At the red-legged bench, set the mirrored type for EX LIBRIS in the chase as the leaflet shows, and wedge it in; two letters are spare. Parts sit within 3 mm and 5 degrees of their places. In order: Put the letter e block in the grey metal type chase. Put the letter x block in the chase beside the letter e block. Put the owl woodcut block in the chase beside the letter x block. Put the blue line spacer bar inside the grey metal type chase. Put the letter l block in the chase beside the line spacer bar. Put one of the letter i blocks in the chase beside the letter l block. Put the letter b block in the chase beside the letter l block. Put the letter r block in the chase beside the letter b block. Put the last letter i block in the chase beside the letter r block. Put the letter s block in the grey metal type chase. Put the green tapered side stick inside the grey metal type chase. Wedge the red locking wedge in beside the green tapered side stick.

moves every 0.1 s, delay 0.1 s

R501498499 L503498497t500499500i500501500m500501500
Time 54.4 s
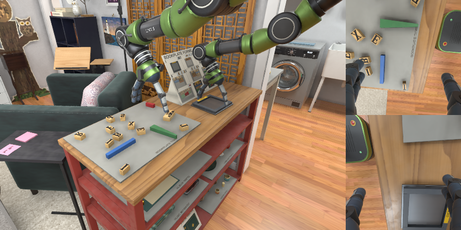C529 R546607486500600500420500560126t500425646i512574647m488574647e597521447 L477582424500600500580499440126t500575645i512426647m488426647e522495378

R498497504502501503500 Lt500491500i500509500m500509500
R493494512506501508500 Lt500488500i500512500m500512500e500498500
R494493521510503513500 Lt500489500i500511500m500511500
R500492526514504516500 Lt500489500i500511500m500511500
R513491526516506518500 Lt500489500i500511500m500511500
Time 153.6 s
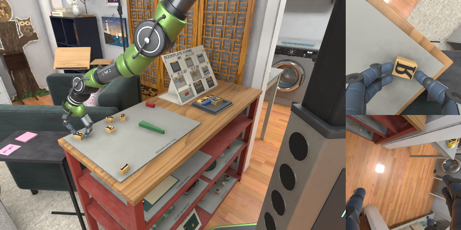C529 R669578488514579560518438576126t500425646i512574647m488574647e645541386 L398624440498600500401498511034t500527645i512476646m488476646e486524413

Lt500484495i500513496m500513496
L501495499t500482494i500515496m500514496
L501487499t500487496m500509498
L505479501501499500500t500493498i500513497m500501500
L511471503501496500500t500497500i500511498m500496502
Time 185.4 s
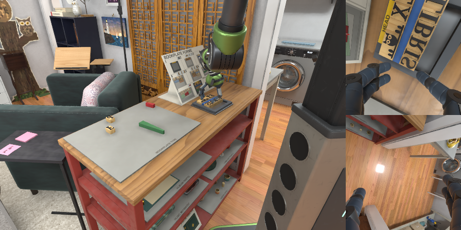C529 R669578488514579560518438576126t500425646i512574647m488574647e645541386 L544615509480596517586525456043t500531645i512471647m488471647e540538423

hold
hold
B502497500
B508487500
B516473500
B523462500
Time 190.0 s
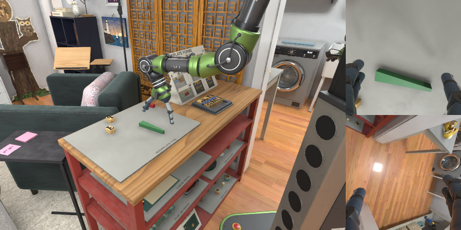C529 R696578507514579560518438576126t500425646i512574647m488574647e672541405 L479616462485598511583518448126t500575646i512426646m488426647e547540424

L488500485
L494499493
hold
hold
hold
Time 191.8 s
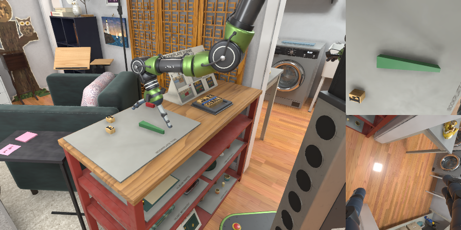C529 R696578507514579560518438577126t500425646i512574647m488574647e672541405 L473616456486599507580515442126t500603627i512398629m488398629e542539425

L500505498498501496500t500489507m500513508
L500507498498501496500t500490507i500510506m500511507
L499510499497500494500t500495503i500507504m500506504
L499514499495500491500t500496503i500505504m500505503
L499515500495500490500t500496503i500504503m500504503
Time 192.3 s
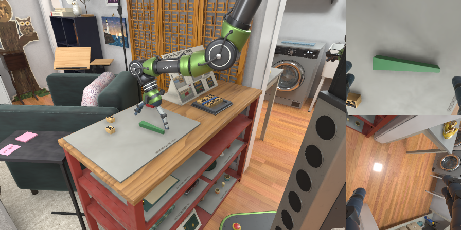C529 R696578507514579560518438576126t500425646i512574647m488574647e672541405 L473619456491599504580510441126t500588637i512413638m488414639e539537427

L500514500i500503502
L501511499t500501500i500501501m500499500
L502508499t500496502i500506503m500504502
Lt500499501i500501501m500501500
L501501499500500500500t500498501
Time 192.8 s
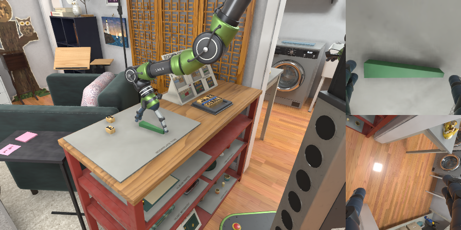C529 R696578508514579560518438577126t500425646i512574647m488574647e672541405 L473625456500600500581500441126t500585640i512417642m488417641e530533431

hold
Lm500499500
Lt500491505i500509505m500507505
Lt500489505i500513505m500510505
L501500499t500489504i500513504m500513504
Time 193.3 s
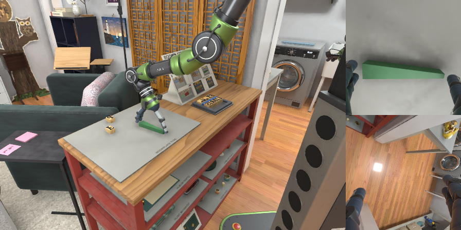C529 R696578507514579560518438576126t500425646i512574647m488574647e672541405 L473625456500600500581500441126t500582642i512419643m488419642e529533431

Lt500492501m500512502
Lt500493504i500505503m500506503
Lt500485507i500509505m500510505
Lt500478508i500515506m500515506
hold
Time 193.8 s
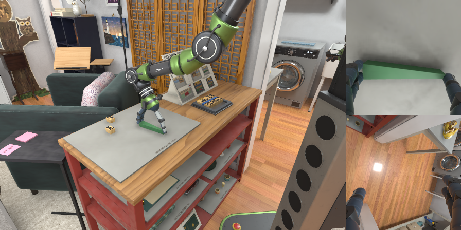C529 R696578507514579560518438576126t500425646i512574647m488574647e672541405 L473625456500600500581500441126t500577645i512426646m488426646e529533431

Li500515504m500516505
hold
Lt500480506
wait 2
L501493500501500502500
L501485500503499504500
L504476503506498510500
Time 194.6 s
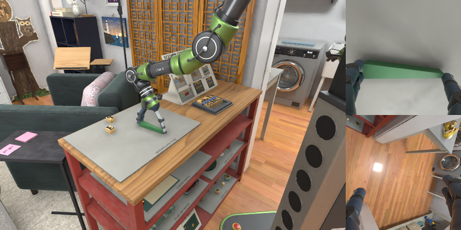C529 R696578507514579560518438576126t500425646i512574647m488574647e672541405 L473625456500600500581500441126t500575645i512427647m488426646e530533431

L510470508509495514500
L522473522510487513500
L533479536511478508500
L545487545509469502500
L555493546507462496500
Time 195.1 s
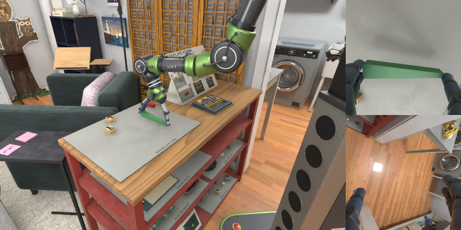C529 R696578507514579560518438576126t500425646i512574647m488574647e672541405 L478615462484598509586518453126t500575645i512427647m488426646e546539425

L564496544504459492500
L570498541502459490500
L574500541501462490500
L576501541501466492500
L576502543501470495500
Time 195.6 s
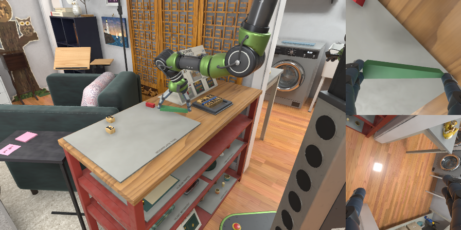C529 R696578508514579560518438577126t500425646i512574647m488574647e672541405 L502613481487599506599513505126t500575645i512427647m488426646e557542421

L576502545502473497500
L576501545501472496500
L576501544500470495500
L576501543499469494500
L574501541499469494500
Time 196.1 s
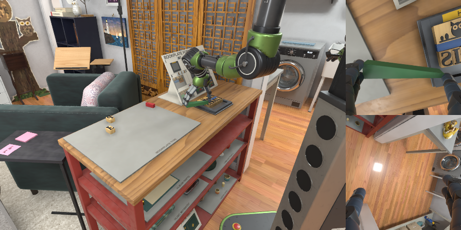C529 R696578507514579560518438577126t500425646i512574647m488574647e672541405 L532614499490599501589509545126t500575645i512427647m488426646e564542417

L566501537499473495500
L556502532500479496500
L540504524500486498500
L525506515501491499500
L513506508
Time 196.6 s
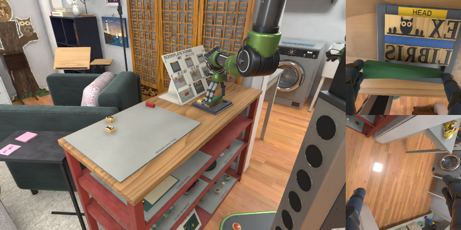C529 R696578507514579560518438577126t500425646i512574647m488574647e672541405 L557615514496600496569506572126t500575645i512427647m488426646e565542420

hold
hold
hold
hold
L501505499
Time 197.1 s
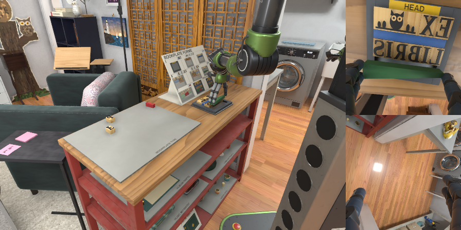C529 R696578507514579560518438576126t500425646i512574647m488574647e672541405 L561617516496600497566505575126t500575645i512427647m488426646e565542422

L501511500499500500500
L501514500
L501514500
L501510501
L502506502
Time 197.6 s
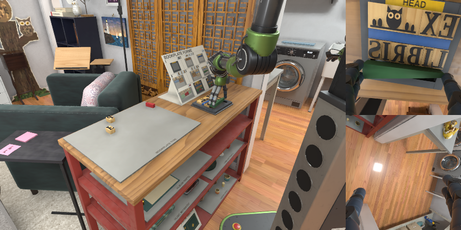C529 R696578507514579560518438577126t500425646i512574647m488574647e672541405 L561621517496600496566506575126t500575645i512427647m488426646e565542423

L502503502501500499500
L501501501502500498500
L500502500503500497500
L499503499504500497500
L499503499
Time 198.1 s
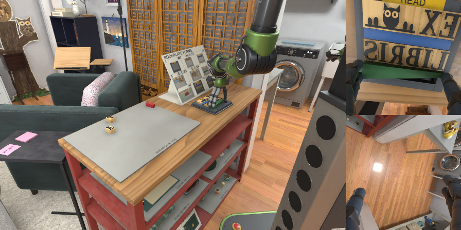C529 R696578507514579560518438576126t500425646i512574647m488574647e672541405 L561623517498600498566503575126t500574646i512426646m488425646e565542424

L499503499t500486504i500513504m500513504
L499502500t500495502i500504502m500504502
Lt500501500i500499500m500499500
Lt500502499i500498499m500498499
L500500499t500503498i500497498m500497498
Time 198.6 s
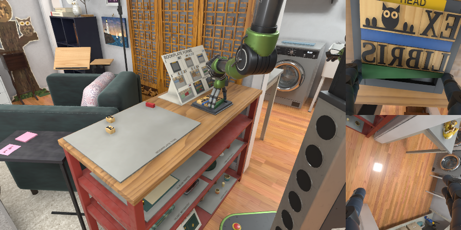C529 R696578507514579560518438577126t500425646i512574647m488574647e672541405 L561624517500600500566500575126t500576645i512424646m488423645e565542423

Lt500504497i500496497m500496497
L500500499t500507496i500494496m500495496
Li500496497m500497498
hold
L500495499i500499500
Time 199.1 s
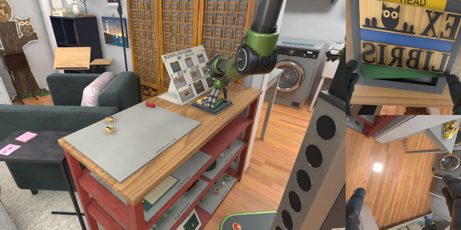C529 R696578507514579560518438576126t500425646i512574647m488574647e672541405 L561624517500600500566500575126t500583641i512418642m488418642e565542423

L500488499
L497483499501506500500t500492505i500507505m500508505
L491481499502515501500t500488505i500513505m500512505
L483484499503527502500t500488504i500514504m500513504
L477488500504538503500t500488501i500513501m500512501
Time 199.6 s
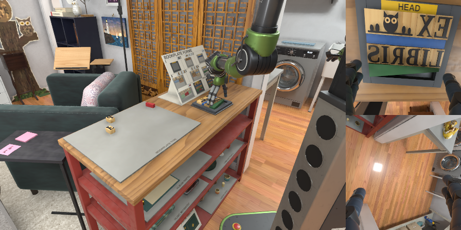C529 R696578507514579560518438576126t500425646i512574647m488574647e672541405 L559619517499600501573500569126t500575645i512426646m488426646e565542422

L474493500504545504500t500488500i500512500m500512500
L473496500504548505500t500488500i500512500m500511500
L473497500504549506500t500488500i500512500m500512500
L474496499504550507500t500488500i500512500m500512500
L475496499503550508500t500489500i500512500m500512500
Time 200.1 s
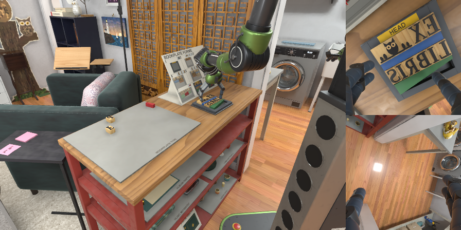C529 R696578508514579560518438577126t500425646i512574647m488574647e672541405 L548617517495599509599504512095t500557646i512445647m488444647e561541430

L475496498503550509500t500489500i500512500m500512500
L475496498502550509500t500499500i500501500m500501500
L476496498502550509500t500494500i500504500m500504500
L476496498501550510500t500497500i500503500m500503500
L476497497500549510500t500496500i500505500m500505500
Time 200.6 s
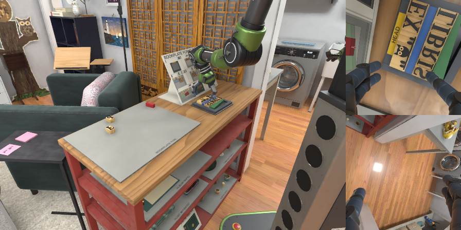C529 R696578507514579560518438576126t500425646i512574647m488574647e672541405 L538616517492598518582517445074t500546646i512455647m488455647e558539437

L475497497500549511500t500499500i500501500m500501500
L474497496499549511500t500491499i500506500m500506500
L473497496498549511500t500497500i500502500m500502500
L471498496497549511500t500494500i500506500m500505500
L469498496496549511500t500502500i500499500m500499500
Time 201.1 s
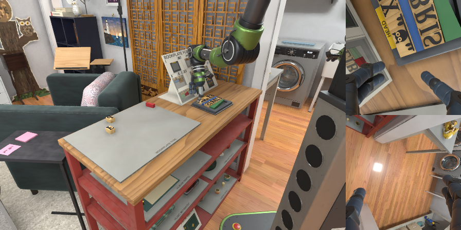C529 R696578507514579560518438576126t500425646i512574647m488574647e672541405 L527615516493597523524524406061t500539645i512461647m488460647e556538440

L467499496495549511500m500499500
L465499496494549510500m500499500
L464500496493549510500
L462500496493550509500
L460500496492550509500
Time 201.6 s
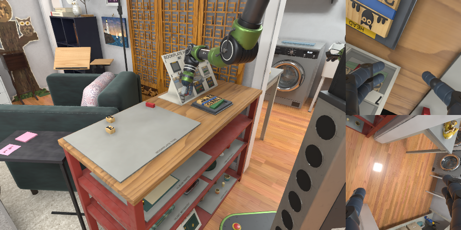C529 R696578507514579560518438577126t500425646i512574647m488574647e672541405 L513615515495598520455516412063t500541645i512460647m488460647e555538441

L458500496493550508500
L458500497493550507500
L456500497494550507500
L455500498494550506500
L454500499495550506500
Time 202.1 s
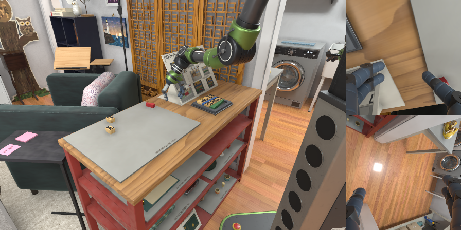C529 R696578507514579560518438576126t500425646i512574647m488574647e672541405 L496615513498599512408503462063t500541645i512460647m488460647e553538440

L453500500495549505500
L453500501496546504500
L454499502496543503500
L456499502497539502500
L459500501497536501500
